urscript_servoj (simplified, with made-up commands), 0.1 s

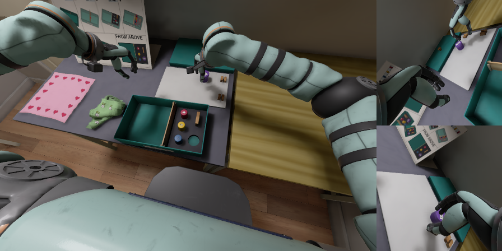R joints 86 26 -62 91 74 -90 80, 552 75 110, -1 1 -100, 89 46 -1, 33, tips 12 16 105, 18 62 105, 3 62 105. L joints 31 98 -13 128 100 -66 48, 458 307 172, 0 1 -100, -94 35 1, 20, tips 13 -23 104, 18 -55 105, 4 -55 105. Torso joints 178. Base. Head 13 54. Camera 168 18 490, 38 13 -91, 22 -97 -5
right: servoj([1.4995, 0.4520, -1.0822, 1.5907, 1.2994, -1.5663, 1.4034])
right: rq_move(150)
right: set_thumb([0.012, 0.016, 0.105])
right: set_index([0.018, 0.062, 0.105])
right: set_middle([0.003, 0.062, 0.105])
left: servoj([0.5472, 1.7067, -0.2225, 2.2347, 1.7409, -1.1598, 0.8424])
left: rq_move(193)
left: set_thumb([0.013, -0.023, 0.104])
left: set_index([0.018, -0.055, 0.105])
left: set_middle([0.004, -0.055, 0.105])
set_torso([0.178])
set_base([0.000, 0.000, 0.0000])
set_head([0.2272, 0.9476])

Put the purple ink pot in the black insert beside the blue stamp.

right: servoj([1.5310, 0.4028, -1.0865, 1.4431, 1.2659, -1.5869, 1.4735])
right: set_index([0.017, 0.061, 0.105])
left: servoj([0.5463, 1.7072, -0.2219, 2.2345, 1.7414, -1.1588, 0.8415])
left: set_thumb([0.013, -0.022, 0.105])
set_base([0.000, 0.000, 0.0002])
